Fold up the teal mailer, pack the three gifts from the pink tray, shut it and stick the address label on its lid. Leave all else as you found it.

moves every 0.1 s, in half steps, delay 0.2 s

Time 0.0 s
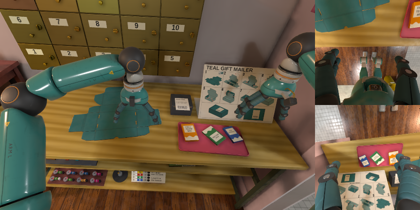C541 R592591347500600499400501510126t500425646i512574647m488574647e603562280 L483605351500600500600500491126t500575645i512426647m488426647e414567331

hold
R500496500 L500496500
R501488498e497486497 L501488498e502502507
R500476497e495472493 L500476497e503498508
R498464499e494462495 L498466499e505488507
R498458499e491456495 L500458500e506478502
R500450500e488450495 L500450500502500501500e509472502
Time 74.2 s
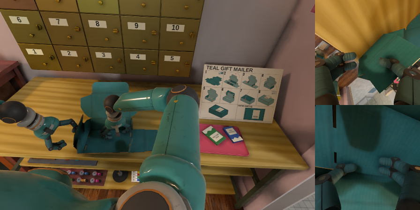C541 R455660375491599511408496462045t500468630i512531630m488531631e519570338 L410641359539588527560454566046t500533631i512469631m488469630e321562318

L533504539542546525500
L533508539541544529500e543508536
L531516537537540534500e551506541
Ri500509505 L528522532530532536500
L517522520519518527500
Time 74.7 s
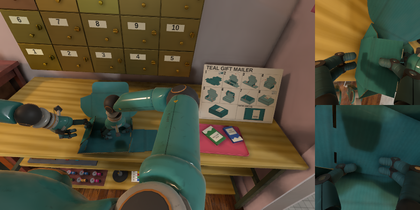C541 R455660375491599511408496462046t500468630i512531631m488531631e520570338 L419641369534583545589456513046t500533631i512469631m488469630e330565327

L507520511508506515500
hold
L497512503497498503500
Lt500500502
hold
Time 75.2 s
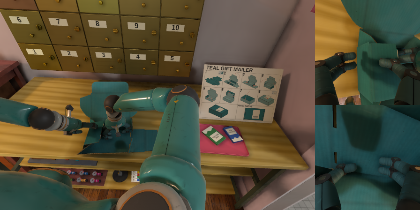C541 R455660375491599512408496462045t500469630i512531631m488531631e520570338 L423644372527581552596471496046t500533629i512469631m488469630e339567333

hold
L489504501497496503500
Rt500497502m500501499 L482492500496496505500
L476478498493496505500t500499501
R501518498 L471466497492498506500
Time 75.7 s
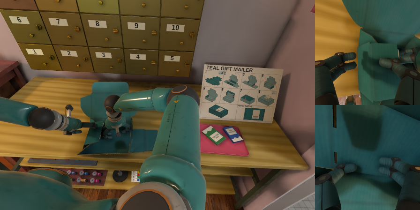C541 R455660375491599512408496462045t500469630i512532630m488531631e520570338 L422643372526582551596472497047t500534630i512469631m488469630e339566333

R501510498 L471460497492498506500t500499501
R501494498m500500501 L474456496493498508500
R500464494 L481454497497496513500e506452500
R499430492t500501499i500499499m500499500 L489454498497494519500
R506408490502496501500t500505498i500491496m500497499 L493454496496494523500t500500499
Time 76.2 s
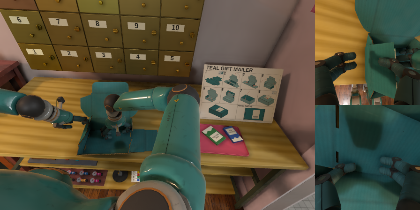C541 R455658375492599511407496462051t500466631i512537634m488532630e520570338 L415633371519586547598478500045t500532632i512469631m488469630e335557330

R516412485500488506500t500508497i500488495m500494498 L497458497498494524500t500500498
R533434483505470515500t500507497i500491496m500494498 L514464502499494520500
R551464483509454523500t500497500i500501499m500502501 L536476502498496514500
R560486485509448526500e597500449 L553492503498498509500
R559498487508446528500i500504501 L561502505
